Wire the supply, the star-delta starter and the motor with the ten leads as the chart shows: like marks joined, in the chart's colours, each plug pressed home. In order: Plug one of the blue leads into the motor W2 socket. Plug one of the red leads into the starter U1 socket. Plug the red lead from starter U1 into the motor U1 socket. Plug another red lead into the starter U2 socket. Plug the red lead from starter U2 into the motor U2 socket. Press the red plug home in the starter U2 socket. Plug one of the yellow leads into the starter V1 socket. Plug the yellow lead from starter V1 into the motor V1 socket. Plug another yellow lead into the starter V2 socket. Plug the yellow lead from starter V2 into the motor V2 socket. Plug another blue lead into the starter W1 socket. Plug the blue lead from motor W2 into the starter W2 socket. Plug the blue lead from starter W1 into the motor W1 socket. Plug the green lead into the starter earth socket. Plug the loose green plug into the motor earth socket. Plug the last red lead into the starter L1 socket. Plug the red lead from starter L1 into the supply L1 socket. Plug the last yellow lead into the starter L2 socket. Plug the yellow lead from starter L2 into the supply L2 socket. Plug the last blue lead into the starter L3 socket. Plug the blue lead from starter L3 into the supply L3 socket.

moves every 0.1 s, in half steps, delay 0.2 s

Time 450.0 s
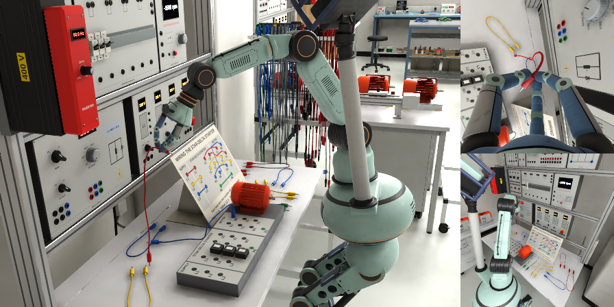C521 R444624593447582479448489585005t500479646i505501647m495502647e555558641

hold
hold
hold
R515516498493500504500
R530534498487500509500
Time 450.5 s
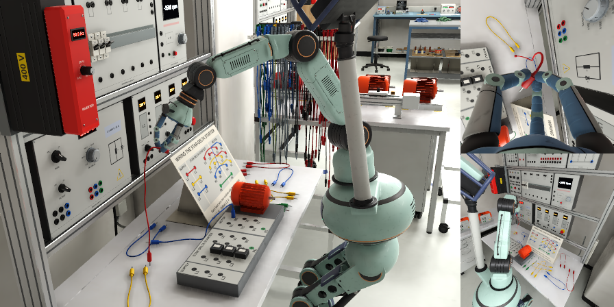C521 R444624593447582479448489585005t500479646i505501647m495502647e555558641

R551550498480500517500
R568568497476502524500
R575576499475504528500t500514494i479490486m521489485
R578582496474504530500t500512495i482492488m519490487
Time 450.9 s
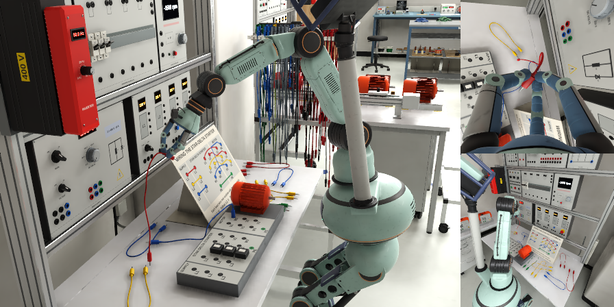C521 R452633592440574470449494586005t500479646i505501647m495502647e564553645

R571588494477506529500
R565598492479508529500
R553604491485512529500t500513494i480491486m520489486
R547608491493516529500t500515493i478490484m522488484
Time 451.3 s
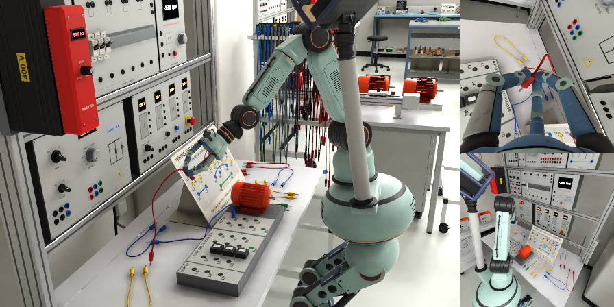C521 R466648592426555461453499588005t500479646i505501647m495502647e565552646

R545610495503518532500t500516492i476489482m524487482
R547610497510516536500t500517492i476488482m525487481
R542610498513512539500
R534608500510510536500
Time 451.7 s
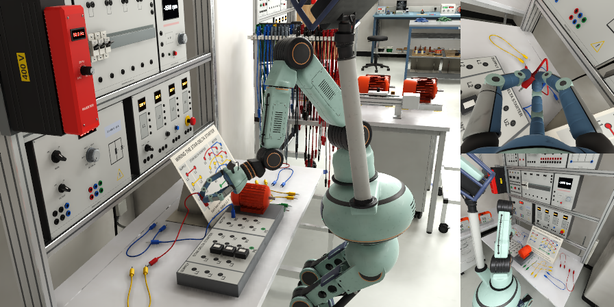C521 R478674591411532469465493593005t500480646i505501647m495502647e540573625

R519588499505506525500
R507558498
R502530499t500512495i482492488m519490487
hold
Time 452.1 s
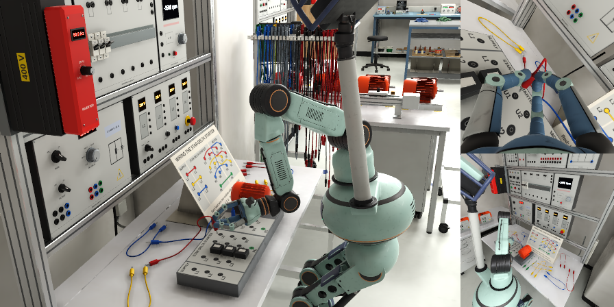C521 R483692591404515476473481594005t500480646i505500647m495502647e528597611

R498502499
Rt500512495
hold
hold
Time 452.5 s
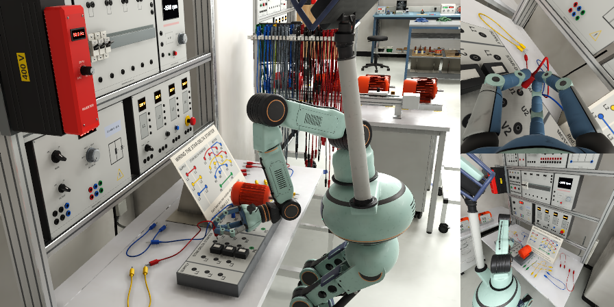C521 R484696591404514476474481595005t500479646i505501647m495502647e526602610

R495506503
R490510505
R490510505
R493508504
R496506501
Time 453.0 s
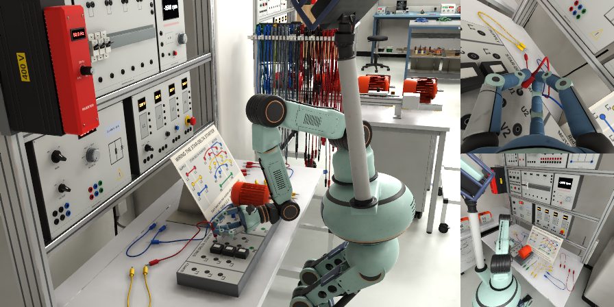C521 R482697592404514476474481595005t500479646i505501647m495502647e525604611

R496504501
R498504499
R502504501
hold
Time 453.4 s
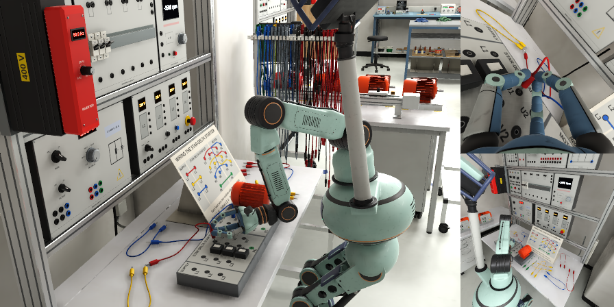C521 R481698592404514476474481595005t500479646i505501647m495502647e524605611

hold
hold
R500502500t500516492i477489483m523488482
R502504501t500517492i476489482m524487481
R504502501
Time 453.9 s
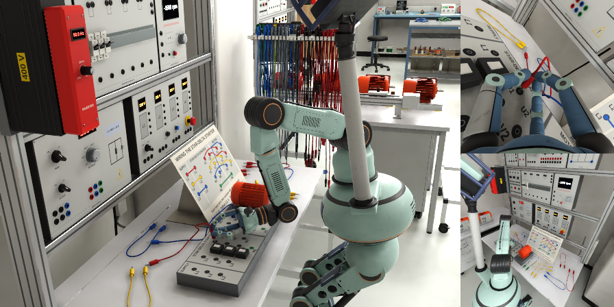C521 R481699592404514476474481595005t500479646i505500647m495502647e524605611

R504500501
R506500502
R508502502
R508504502
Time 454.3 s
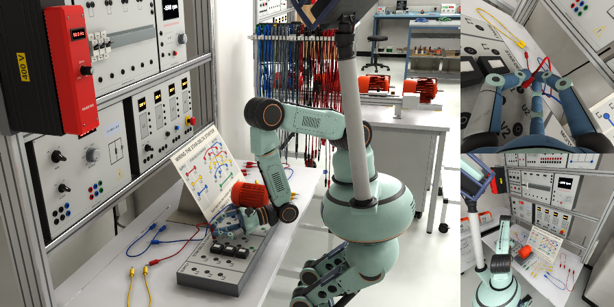C521 R482699593404514476474481595005t500480646i505500647m495502647e524606611

R508504502
R508504502501500498500t500518491i475488481m526486480
R508504502502500494500t500521489i472486477m528485476
R502504501503500488500t500523488i470485474m531483473
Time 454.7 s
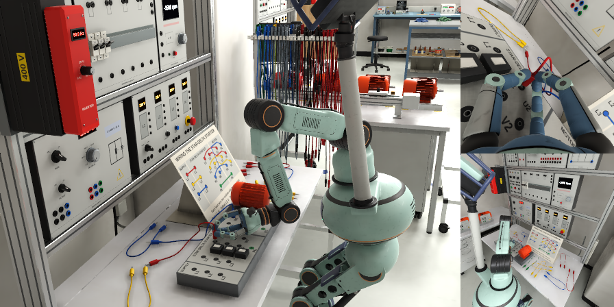C521 R484700593404514476474481595005t500480646i505500647m495502647e524607610

R498504499504500487500t500524487i468484472m532483471
R500504500503500488500
hold
hold
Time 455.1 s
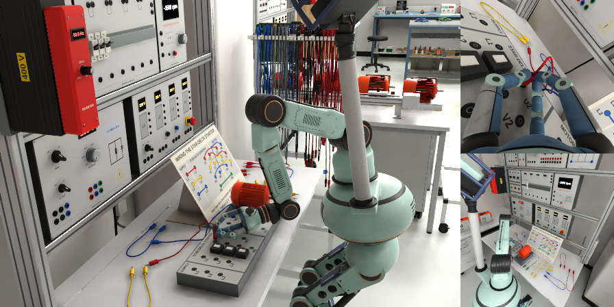C521 R484700593405522476472481594004t500480646i505500647m496502647e526602611

R500500500t500526485i466483468m534481467
Rt500528483i464482464m536480464
R500502500t500529482i463482463m536480462
R500504500
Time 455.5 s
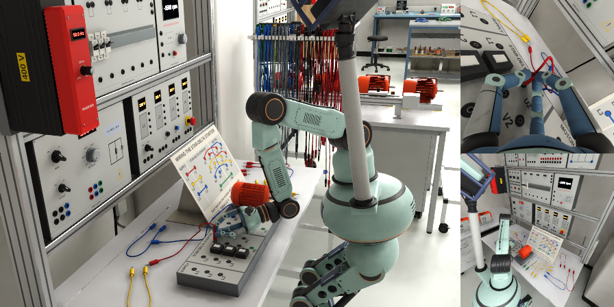C521 R484700593405522476472481594004t500480646i505500646m496502647e526602611

R498508499503500490500
R498510499503500482500
R500514500502500486500
R500518500m536479463
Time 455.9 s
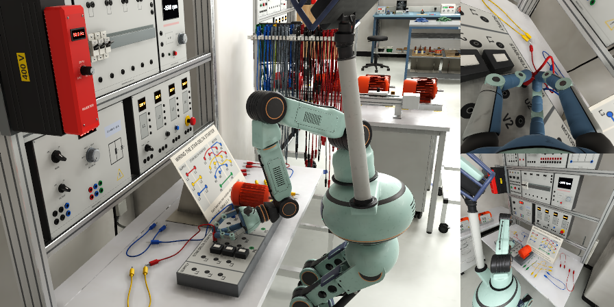C521 R483701593406526477471481594003t500481645i505501647m496502647e526601612

hold
hold
R500510500
R501512498
hold
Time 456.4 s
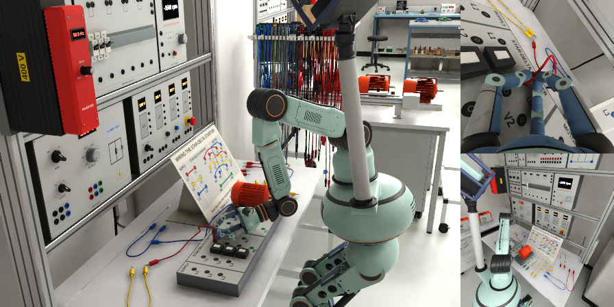C521 R483703593407530477471482594003t500481645i506501647m496503647e526599613

R500512500503498497500
Rt500527484
hold
R501510498
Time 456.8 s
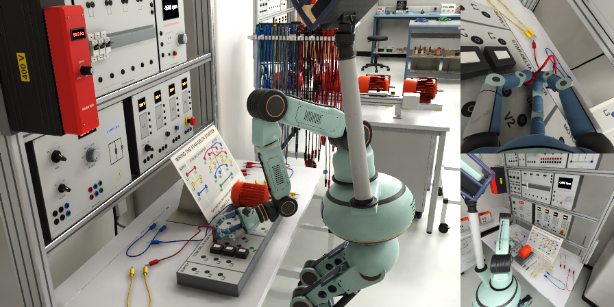C521 R483703593407530476470482594003t500481645i506501647m497503647e526599613

R501506498
R500502500
R500500500
hold
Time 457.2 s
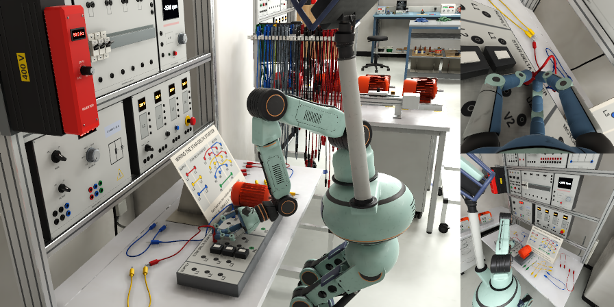C521 R483703593408530476470482594003t500482645i506501647m496503647e526599613

hold
Rt500493498i495499496m506497494
Rt500487498i502503500m495502500
R501502498t500489497
Rt500483499m497502500
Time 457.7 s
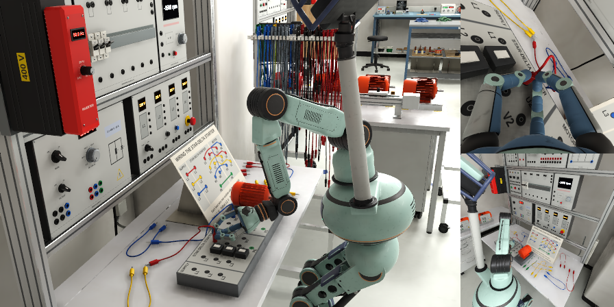C521 R483703593408531477470481594009t500476643i507502647m495503646e527598613

Rt500493502m499501500
Rt500498503i499500500
Rt500504503
Ri498500499
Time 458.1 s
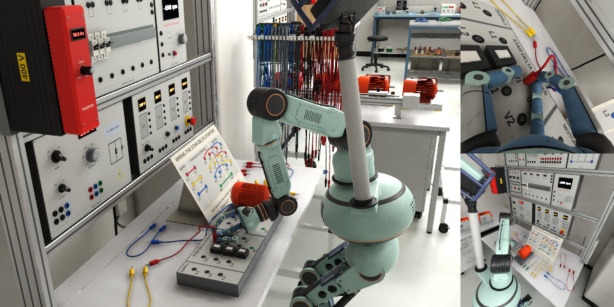C521 R484703593408531476470481593021t500463644i507504647m492505647e527598613

hold
Ri498499499
Ri499498499
hold
R502500501i500498499
R509494505
R517484507i500498500
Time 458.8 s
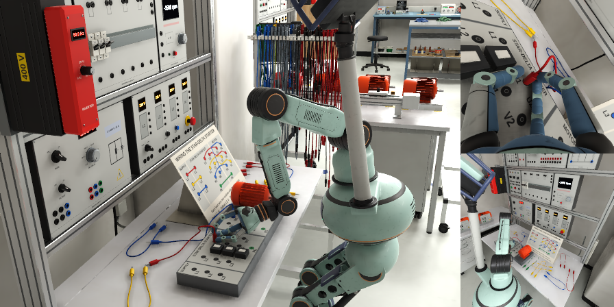C521 R483703593408531476470481593018t500467646i507504646m491505647e527598613

R525470507i500500501
R527458506501500496500t500499501i500501501
R517454505504502478500
R503458503510502461500i500501500
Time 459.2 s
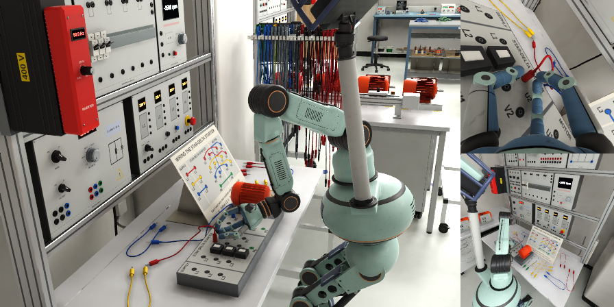C521 R488698594408532476470481593018t500467646i507503647m491505647e530592614

R498460501512500452500
R496458499512500447500
R498458501512500447500
R498460501513500450500
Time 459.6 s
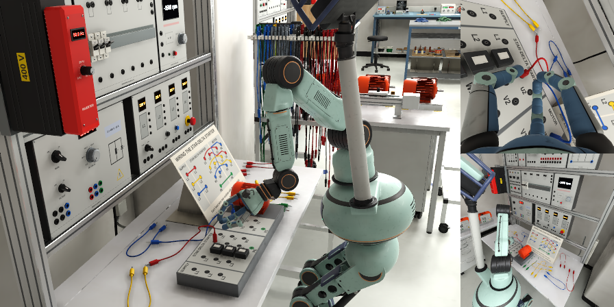C521 R489691595418553480466483593019t500466647i507504647m491505647e542572623

R499470498510500459500
R500480494504500472500
R499486498502500478500
R498486501504500480500
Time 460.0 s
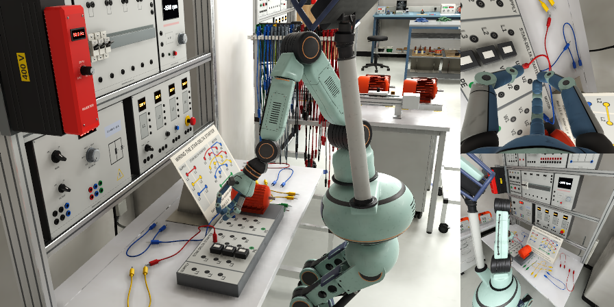C521 R489683596441579486461487591019t500466647i507504647m491505647e556558635

R498486501506500481500
R501492498502500486500
hold
R502500501501500498500
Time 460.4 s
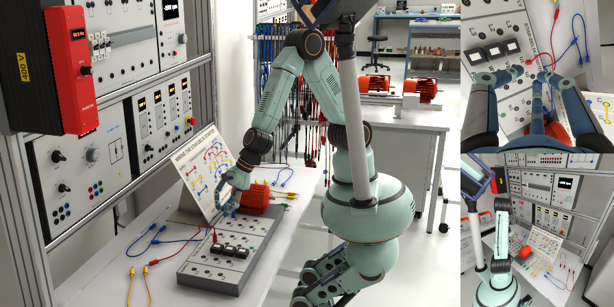C521 R489680595454588489459491591019t500466647i507504647m491505647e559557637

hold
hold
hold
B499504500
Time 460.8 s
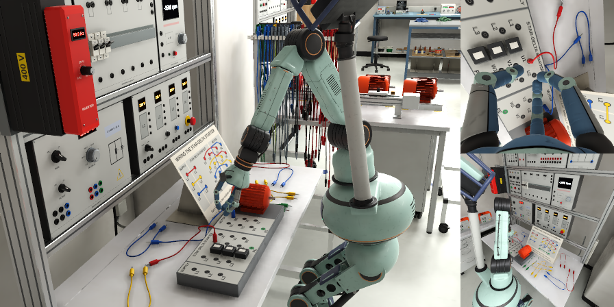C521 R489680595456589489459491591019t500466647i507504647m491505647e559557637

B497511500
B495519500
B495524500
B495523500
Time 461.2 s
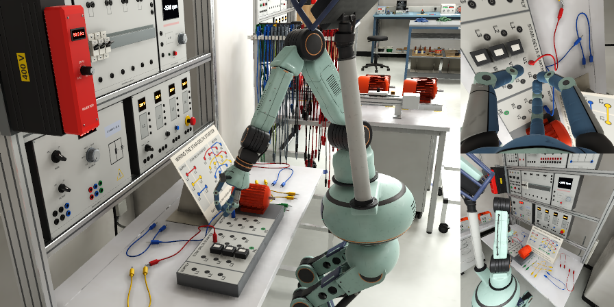C521 R489680592456589489459491591019t500466647i507504647m491505647e558557635

B496518500
B497510500
hold
hold
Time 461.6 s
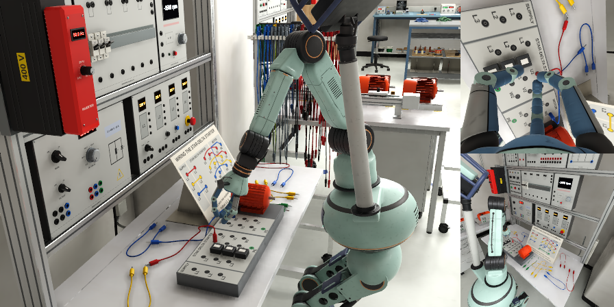C521 R488680582456589489459491591019t500466647i507504647m491505647e557557625

R499500502
hold
hold
hold
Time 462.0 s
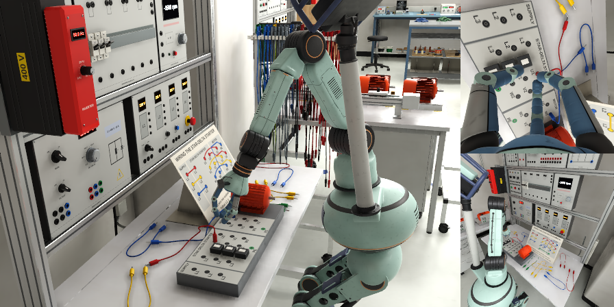C521 R488680583456589489459491591019t500466647i507504647m491505647e557557625

R498500501500498500500
R489496501501486504500
R479490500502474507500
R468486501503462511500
